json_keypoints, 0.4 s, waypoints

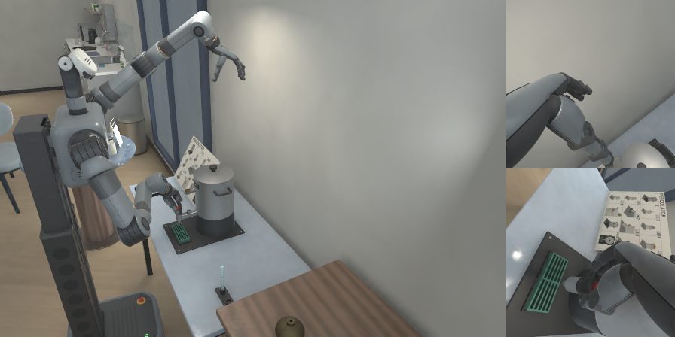R 379 16 160, 36 -26 -89, 25 95 -18, 27, tips 17 25 124, 26 69 124, 6 68 125, -13 42 57. L 631 -24 780, 0 0 -100, -100 0 0, 96, tips 17 13 122, 29 -106 123, 6 -107 125, -18 -107 121. Base. Camera 174 -1391 1115, 34 82 -46, 93 -38 2
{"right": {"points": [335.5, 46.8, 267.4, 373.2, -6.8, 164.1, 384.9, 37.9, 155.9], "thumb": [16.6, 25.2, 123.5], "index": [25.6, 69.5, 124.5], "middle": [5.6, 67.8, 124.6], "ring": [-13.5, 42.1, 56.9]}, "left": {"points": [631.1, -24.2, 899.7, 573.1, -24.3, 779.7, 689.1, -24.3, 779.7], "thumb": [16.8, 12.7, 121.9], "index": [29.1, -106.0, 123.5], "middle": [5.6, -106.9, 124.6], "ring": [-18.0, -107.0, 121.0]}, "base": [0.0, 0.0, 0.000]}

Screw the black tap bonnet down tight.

{"right": {"points": [351.1, 61.3, 266.7, 366.0, -4.0, 164.3, 393.9, 33.9, 155.4], "thumb": [16.8, 24.0, 123.5], "index": [25.6, 70.8, 124.5], "middle": [5.6, 68.8, 124.6], "ring": [-13.3, 41.4, 57.8]}, "left": {"points": [631.7, -23.9, 899.4, 573.8, -24.0, 779.4, 689.8, -24.1, 779.4]}, "base": [0.6, 0.0, 0.000]}
